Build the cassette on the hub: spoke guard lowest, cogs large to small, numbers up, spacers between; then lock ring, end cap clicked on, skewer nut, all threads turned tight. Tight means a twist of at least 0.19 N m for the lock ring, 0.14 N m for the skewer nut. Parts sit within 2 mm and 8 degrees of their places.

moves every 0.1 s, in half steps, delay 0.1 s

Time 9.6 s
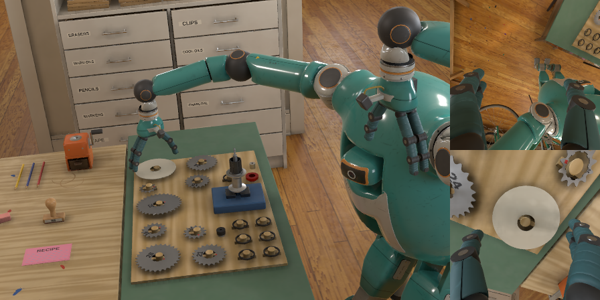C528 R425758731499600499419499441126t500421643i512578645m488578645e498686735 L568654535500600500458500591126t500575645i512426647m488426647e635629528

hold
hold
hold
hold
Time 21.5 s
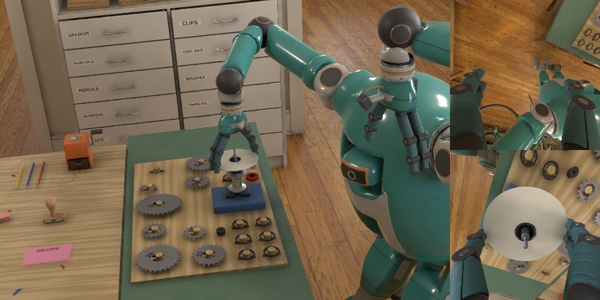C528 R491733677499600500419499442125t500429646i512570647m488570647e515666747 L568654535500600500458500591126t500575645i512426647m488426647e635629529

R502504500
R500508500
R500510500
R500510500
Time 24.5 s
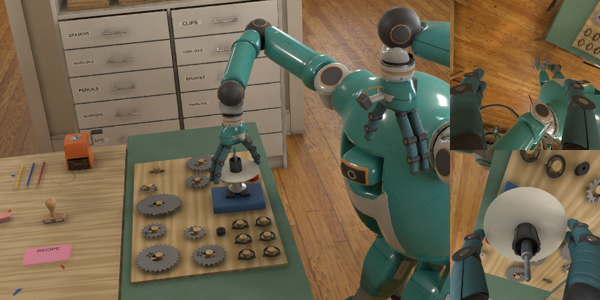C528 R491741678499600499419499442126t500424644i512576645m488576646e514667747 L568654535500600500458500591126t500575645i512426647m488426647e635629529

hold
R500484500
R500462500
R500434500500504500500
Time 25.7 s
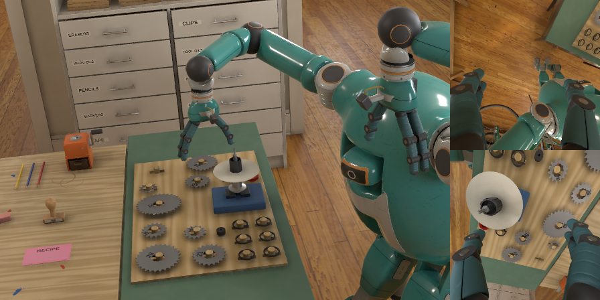C528 R469724677499600499411499455126t500424644i512576645m488576646e508668742 L568654535500600500458500591126t500575645i512426647m488426647e635629529

R400576499502516502500
R404580500502516502500e460540459
R406582499502514502500
R412584500501514504500
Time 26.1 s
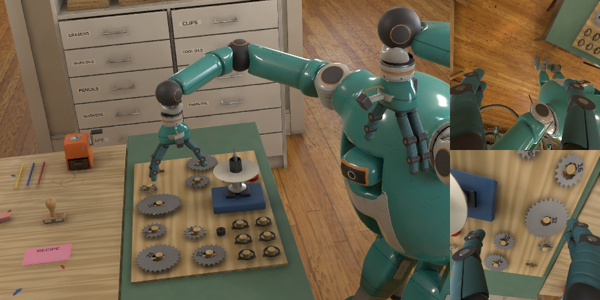C528 R447740677500600500406500467126t500424644i512576645m488576646e498677733 L568654535500600500458500591126t500575645i512426647m488426647e635629528

R424584500499514504500
R447574501500510502500
R469558500502504502500
R488538499
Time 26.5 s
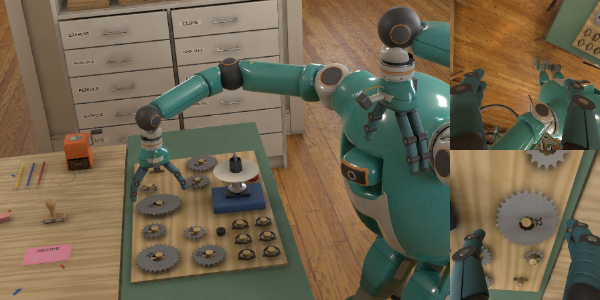C528 R433756677500600499403500475126t500424644i512576645m488576646e491688723 L568654535500600500458500591126t500575645i512426647m488426647e635629528

R498520500
R500510502
hold
hold
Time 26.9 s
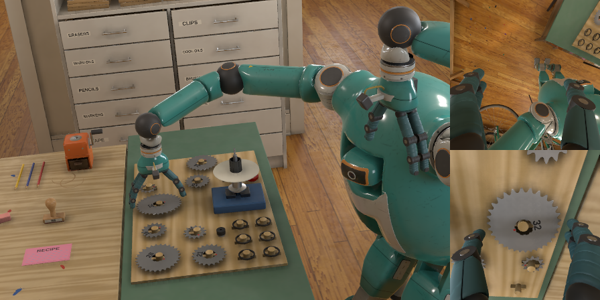C528 R432761677499600500403499475126t500424644i512576645m488576646e490691722 L568654535500600500458500591126t500575645i512426647m488426647e635629529

hold
hold
R500502500496500499500
R500508500494498499500
R500514502490498500500
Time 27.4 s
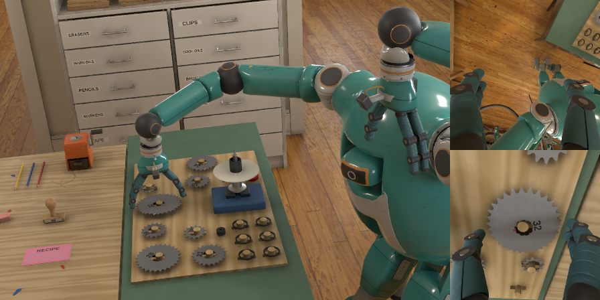C528 R432761677499600498403499475126t500424644i512576645m488576646e490691722 L568654535500600500458500591126t500575645i512426647m488426647e635629529

R502516502488498499500
R501512504490498500500
R500508502492498498500
R500506502
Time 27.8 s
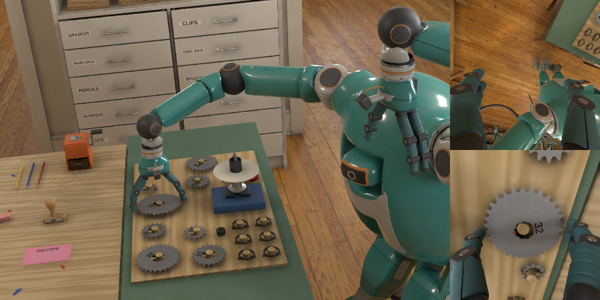C528 R432764678500600491404497473126t500424644i512576645m488576646e492692725 L568654535500600500458500591126t500575645i512426647m488426647e635629528

hold
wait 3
R500502498
Rt500503501i500497501m500497501
R500504500t500505502i500499500m500498501
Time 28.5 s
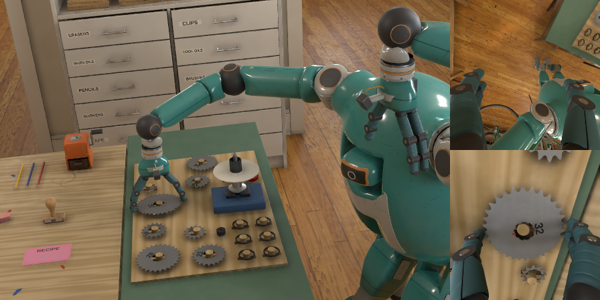C528 R432765677500599490404497473126t500424644i512576645m488576646e492693725 L568654535500600500458500591126t500575645i512426647m488426647e635629528

Rt500510503i500495502m500494502
Rt500505500i500493500m500494500
Rt500503500i500494501
Rt500499500i500498500m500501500
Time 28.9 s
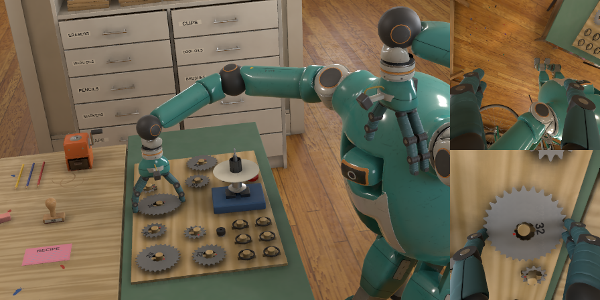C528 R432765678500599490404497473123t500429646i512570647m488570647e492693725 L568654535500600500458500591126t500575645i512426647m488426647e635629528

Rt500505503i500498502m500498502
Rt500513504i500493503m500493503
Rt500516504i500488503m500488503
Ri500488503
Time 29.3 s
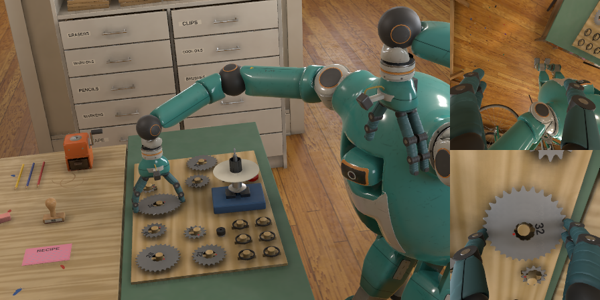C528 R432765678500599490404498473122t500430647i512569647m488569648e492693725 L568654535500600500458500591126t500575645i512426647m488426647e635629529

Rt500515503
hold
hold
R501500496
R499500494504498501500
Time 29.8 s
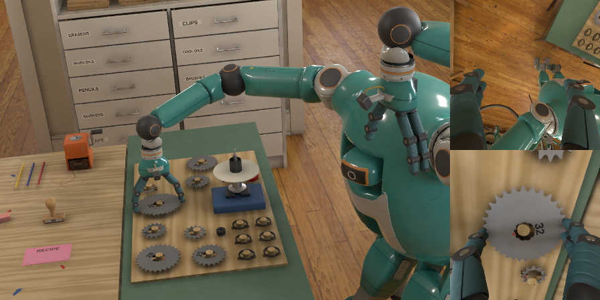C528 R432765678500599490404498473121t500430646i512568647m488568648e492693724 L568654535500600500458500591126t500575645i512426647m488426647e635629528

R499498494508498502500
R499496494510500502500
R501496496510500502500
R500494498508500502500
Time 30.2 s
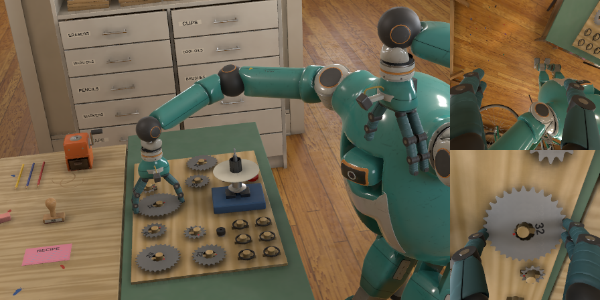C528 R432765676500600495404498472121t500431646i512569647m488568648e491693723 L568654535500600500458500591126t500575645i512426647m488426647e635629528

R500492498506500501500
R500492498
R500494500
hold
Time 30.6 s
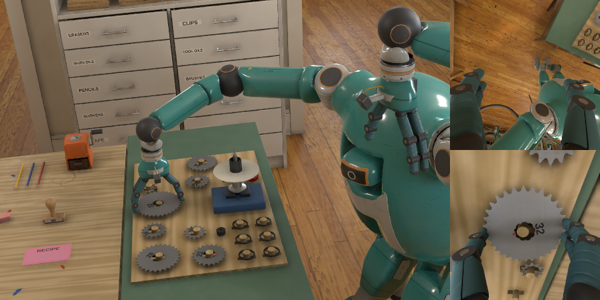C528 R432763676499600499404499472121t500431646i512569647m488568648e490692721 L568654535500600500458500591126t500575645i512426647m488426647e635629529

hold
R500498500
R500496500
R500484500
R502466500500498500500
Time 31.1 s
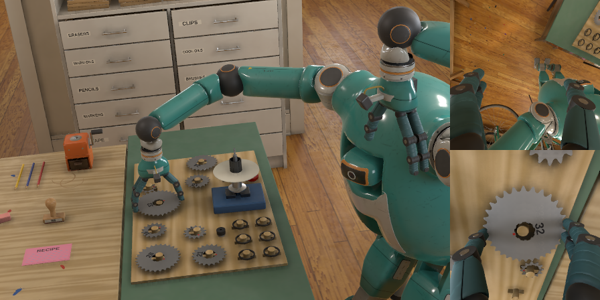C528 R432763676499600499404499472121t500431646i512569647m488568648e490692721 L568654535500600500458500591126t500575645i512426647m488426647e635629529

R508436500500488500500e504464509
R518412500500476500500
R541402500500464500500
R561404501500454498500t500514503m500489503
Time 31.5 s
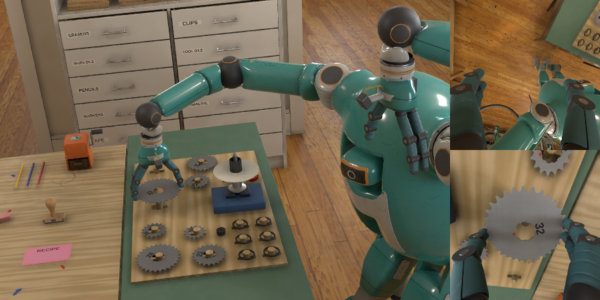C528 R434750676499600499407498463121t500431646i512569647m488568648e492685724 L568654535500600500458500591126t500575645i512426647m488426647e635629529

R573404501500450498500
R582412501500448500500
R589420502500448500500
R596426502500450498500
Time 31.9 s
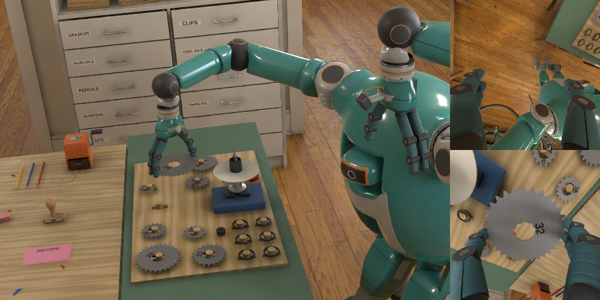C528 R450730676498600499427498432121t500431646i512569647m488568648e498675733 L568654535500600500458500591126t500575645i512426647m488426647e635629529

R602438501498450498500
R608454502498448498500
R612478503500450498500
R608502502500454498500
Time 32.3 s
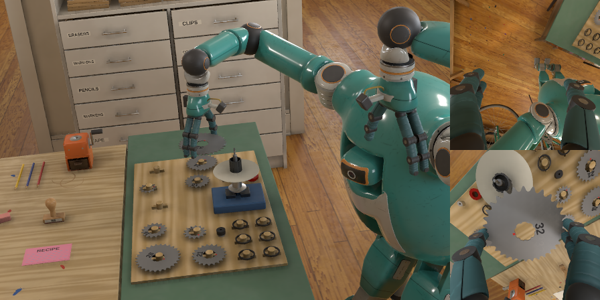C528 R472716677499600499459498409121t500431646i512569647m488568648e508667742 L568654535500600500458500591126t500575645i512426647m488426647e635629529

R582530501498460498500
R551552499498470498500
R525558499500484498500
R506552499500494498500
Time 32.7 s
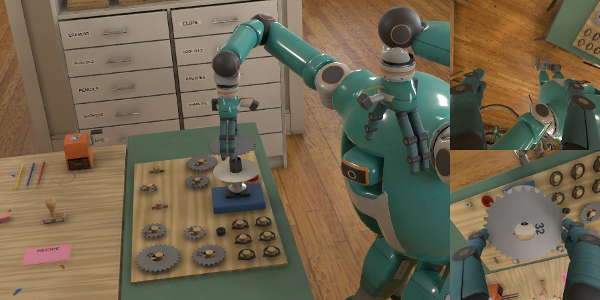C528 R490722677499600499487499401121t500431646i512569647m488568648e516663748 L568654535500600500458500591126t500575645i512426647m488426647e635629529

R500536500
R500520500
hold
hold
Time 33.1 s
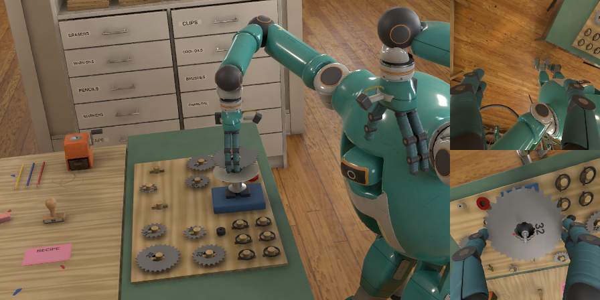C528 R491731677500600499490499401121t500431646i512569647m488568648e515665748 L568654535500600500458500591126t500575645i512426647m488426647e635629529

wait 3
R500502498500500498500
R500506498
R502504500500500498500
hold
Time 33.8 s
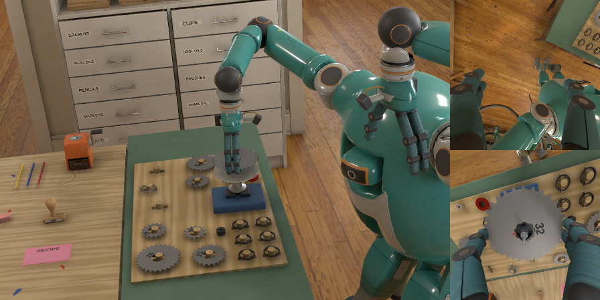C528 R491731677501600499490499401121t500431646i512569647m488568648e515666747 L568654535500600500458500591126t500575645i512426647m488426647e635629529

R500500502
R497502504
R496500499
R499500496
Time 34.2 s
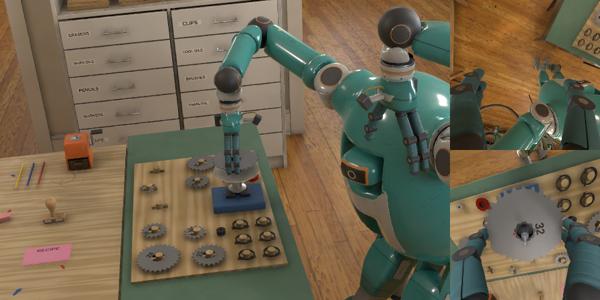C528 R491732677501600499490499400121t500431646i512569647m488569648e515666747 L568654535500600500458500591126t500575645i512426647m488426647e635629529

R501500496
R504500499
R504500501
R501500504i500490502
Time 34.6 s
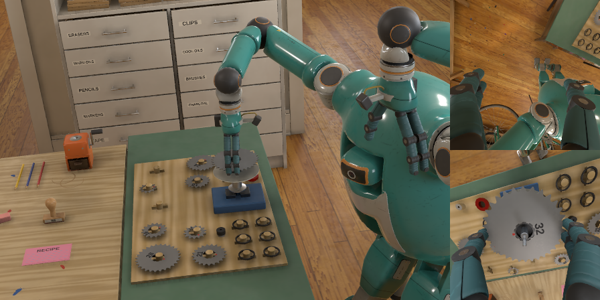C528 R491732677501600499490499401121t500430646i512568648m488568648e514666747 L568654535500600500458500591126t500575645i512426647m488426647e635629529

R498500502
R496500499
R498500498
R503500496
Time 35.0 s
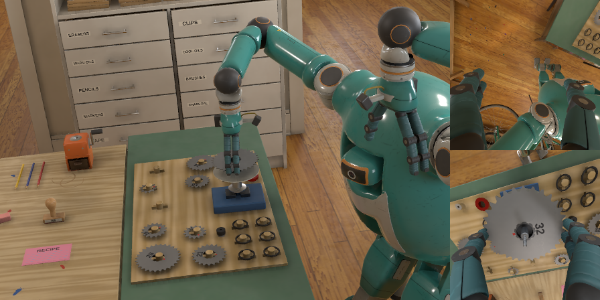C528 R491732677501600499490499401121t500431646i512569647m488568648e515666747 L568654535500600500458500591126t500575645i512426647m488426647e635629529

R502500498
R502500500
R502504500
R500508500
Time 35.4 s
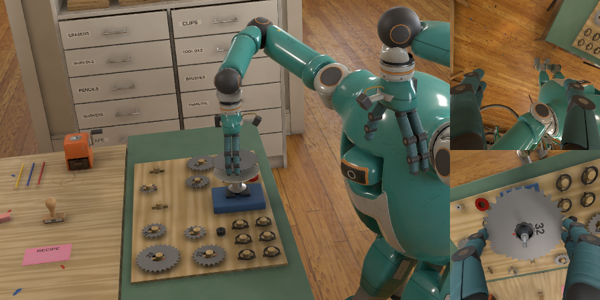C528 R491732677501600499490499401121t500430646i512568647m488568648e515666747 L568654535500600500458500591126t500575645i512426647m488426647e635629529

R500512500
R500516500
R500518500
R500518500
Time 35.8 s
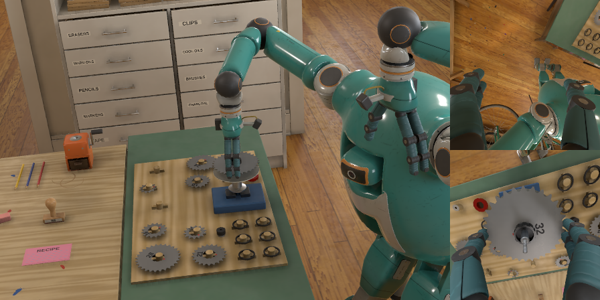C528 R491735677501600499490499401121t500430646i512569647m488568648e514667747 L568654535500600500458500591126t500575645i512426647m488426647e635629529

R500514500
R500510500t500511503i500493502m500491502
Rt500504501i500498501m500497501
Rt500499500i500501500m500501500
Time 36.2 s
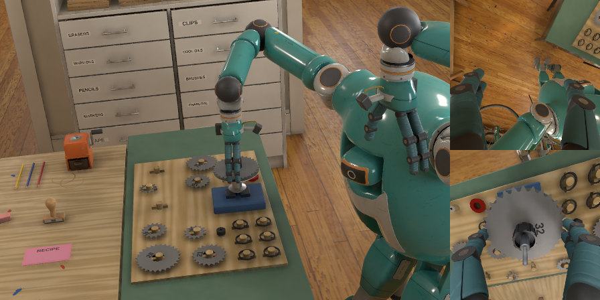C528 R491739677501600499490499401121t500430646i512569647m488568648e513668747 L568654535500600500458500591126t500575645i512426647m488426647e635629529

Rt500498500i500502500m500502500
Rt500497500i500503500m500503499
Rt500497500m500502500
Rt500497500i500502500m500502500
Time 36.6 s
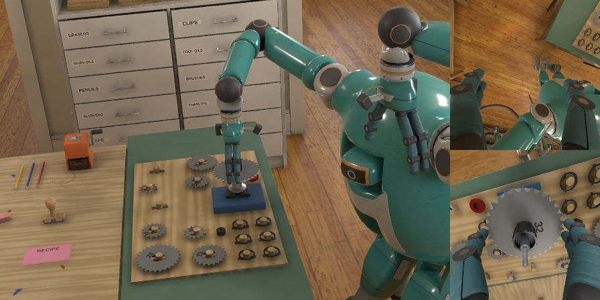C528 R491739677501600499490499401126t500428646i512571647m488571648e513668747 L568654535500600500458500591126t500575645i512426647m488426647e635629529

Ri500501500m500502500
hold
hold
R500498500
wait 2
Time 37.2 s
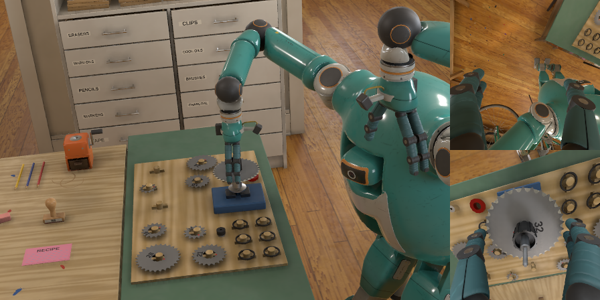C528 R491738677501600499490499401126t500425646i512574647m488574647e513668747 L568654535500600500458500591126t500575645i512426647m488426647e635629529

hold
R500486500
R500470500t500504500i500496500m500496500
R500448500t500512500i500488500m500488500
R500432498500502500500t500511499
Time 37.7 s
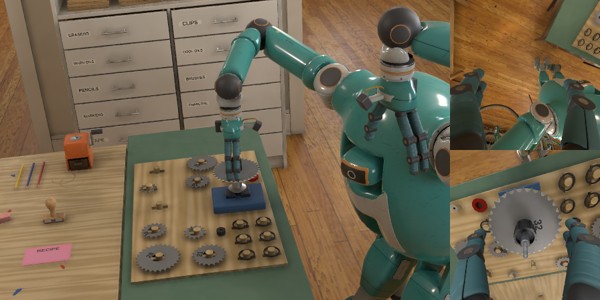C528 R491735677501600499490499401126t500426646i512573647m488573647e514667747 L568654535500600500458500591126t500575645i512426647m488426647e635629529

R504430489500504500500t500509499i500490499m500491499
R513440476500506500500t500507499i500490499m500491499
R526462454t500506500i500489500m500490500e465504472
R536488434498504500500t500506500i500488500m500489500e448512456
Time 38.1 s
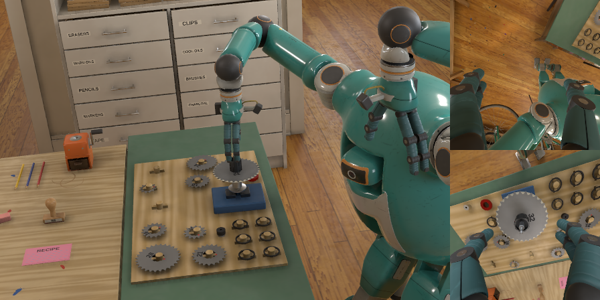C528 R492721675501600499487499401103t500439646i512558647m488559647e514665746 L568654535500600500458500591126t500575645i512426647m488426647e635629529

R541518423498506500500t500507500i500488500m500489500e436522444
R541546423500506500500t500508500i500488500m500489500e430536432
R537568430500506500500t500508500i500488500m500489500
R533584440498508500500t500508500i500488500m500489500
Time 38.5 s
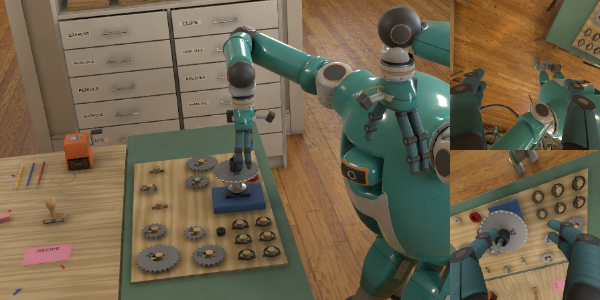C528 R501724659500600499483499401081t500447646i512544647m488546647e500670734 L568654535500600500458500591126t500575645i512426647m488426647e635629529

R526592454498508502500t500508500i500495500m500490500
R521598468498506502500t500509500i500495500m500495500
R514598481498504500500t500509500m500496500
R506590489498504500500t500502500i500499500m500499500
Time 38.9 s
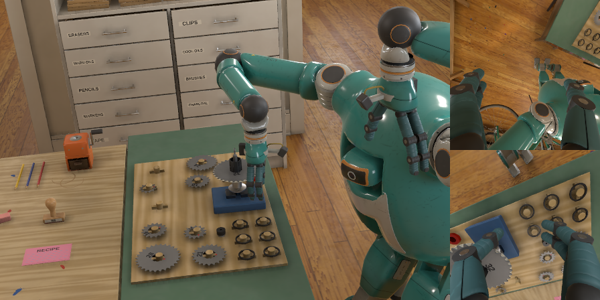C528 R506744648500600498478498402061t500457646i512535647m488535647e490683722 L568654535500600500458500591126t500575645i512426647m488426647e635629528

R503568495t500503499i500495499m500495499
R502546498500502502500t500503500i500499500m500499500
R500526500t500505500
R500514500t500505500m500501500
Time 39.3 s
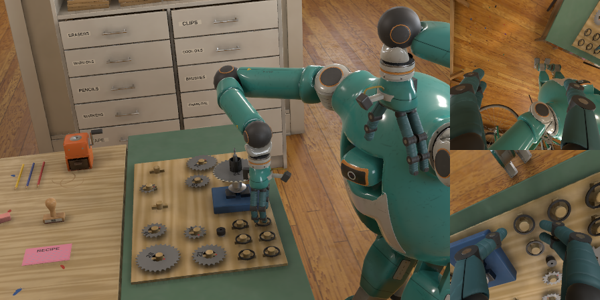C528 R507759647500600498476498403052t500462645i512531646m488531647e489693719 L568654535500600500458500591126t500575645i512426647m488426647e635629528

R500506500t500505499i500497499m500496499
Rt500502500i500501500m500500499
Ri500501500m500501500
R500500500
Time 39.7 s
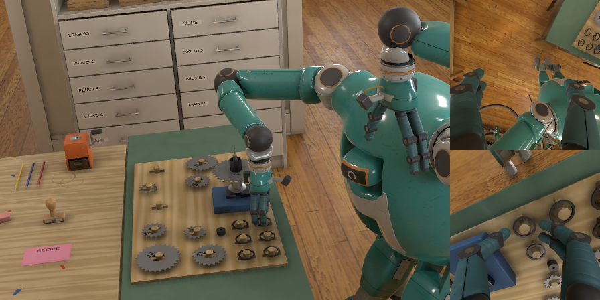C528 R507761647499600497476497403048t500467645i512532646m488532646e489694719 L568654535500600500458500591126t500575645i512426647m488426647e635629528

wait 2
R500502500
R502506502
R504510503
R502512502
R500512500
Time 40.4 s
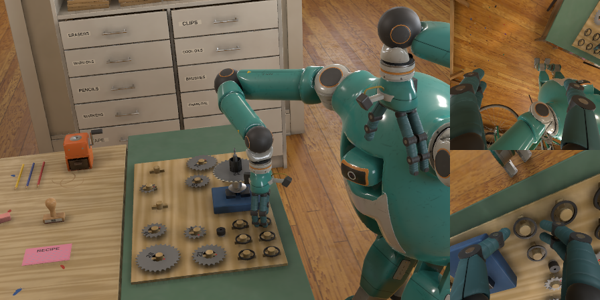C528 R508763647499600497476497403048t500467645i512532646m488532646e490695720 L568654535500600500458500591126t500575645i512426647m488426647e635629528

R500510500
R500510500
R500510500
R500510500
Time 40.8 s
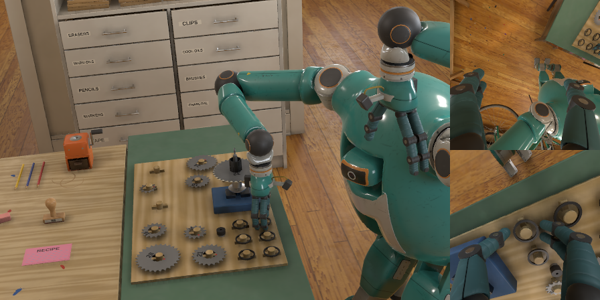C528 R508765647499600497476497403048t500467645i512532646m488532646e490696720 L568654535500600500458500591126t500575645i512426647m488426647e635629528

R500500500
hold
hold
hold
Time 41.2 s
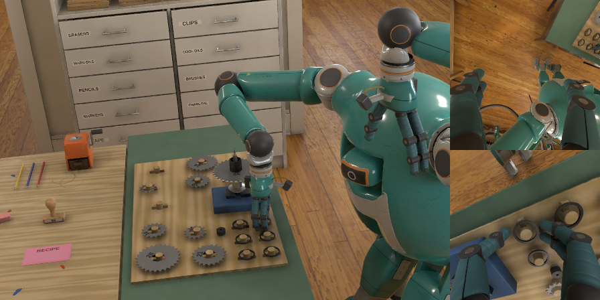C528 R508765647500600498476498403048t500467645i512532646m488532646e490696719 L568654535500600500458500591126t500575645i512426647m488426647e635629528

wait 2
Rt500503500i500497500m500496500
R500498500i500498500m500498500
Rt500507498i500495499m500495499
Rt500507498i500495499m500495499
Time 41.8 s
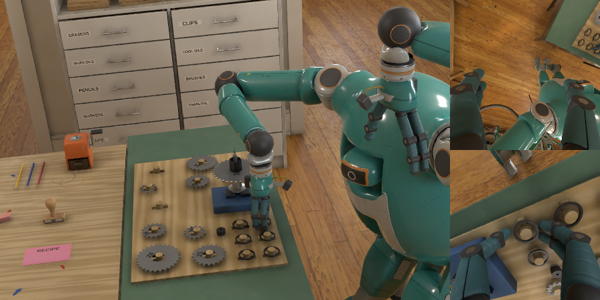C528 R508765647499600497476497403044t500469645i512530646m488530647e490696720 L568654535500600500458500591126t500575645i512426647m488426647e635629528

Rt500506499i500495499m500495499
Rt500502502i500497501m500496501
Rt500498501i500501501m500501501
Rt500502500i500499500m500498500
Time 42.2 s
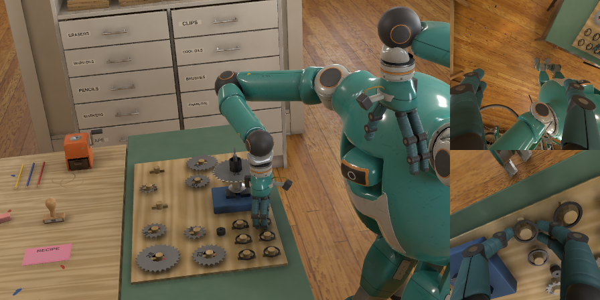C528 R508765647499600497476497403037t500473645i512527646m488527646e490696720 L568654535500600500458500591126t500575645i512426647m488426647e635629528

Rt500505498i500497499m500497499
hold
Rt500506498i500495499m500495499
Rt500505499
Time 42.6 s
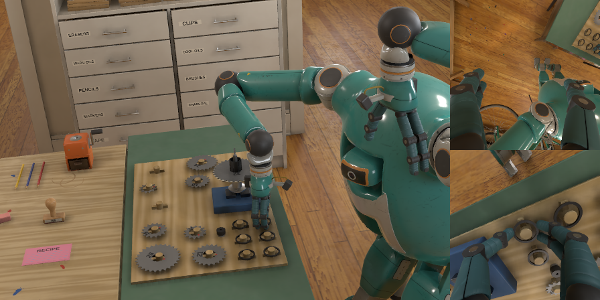C528 R508765647499600497476497403035t500474645i512526646m488527646e490696720 L568654535500600500458500591126t500575645i512426647m488426647e635629528

hold
Rt500505499
R500498500m500495499
R500486500
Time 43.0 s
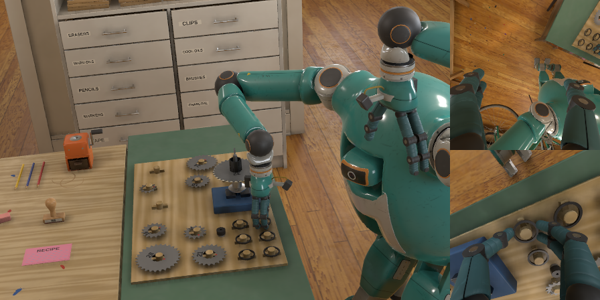C528 R508765647499600497476497403035t500474645i512526646m488527646e490696720 L568654535500600500458500591126t500575645i512426647m488426647e635629528

R498466500
R498438502
R496414507
R490400518
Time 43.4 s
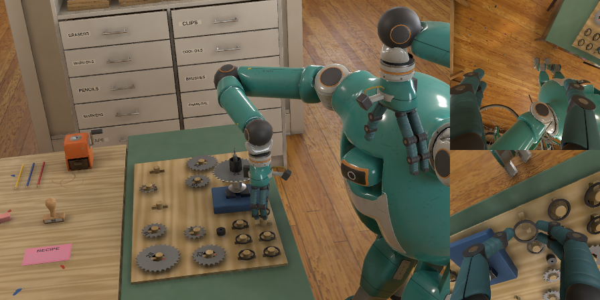C528 R507755647499600497476497403035t500474645i512526646m488526646e490692720 L568654535500600500458500591126t500575645i512426647m488426647e635629528

R481394531
R474398546
R467406559
R460416571
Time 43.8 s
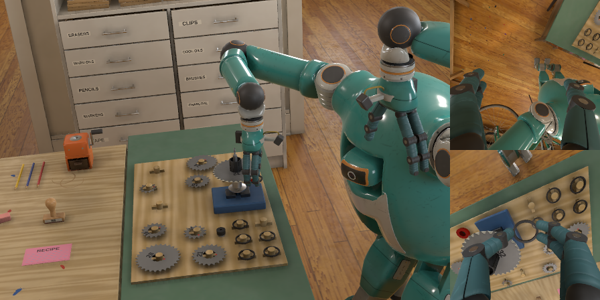C528 R503732656499600497476497403035t500474645i512526646m488526646e495677729 L568654535500600500458500591126t500575645i512426647m488426647e635629528

R458426575
R460448571
R464476564t500506499i500497500
R473512550
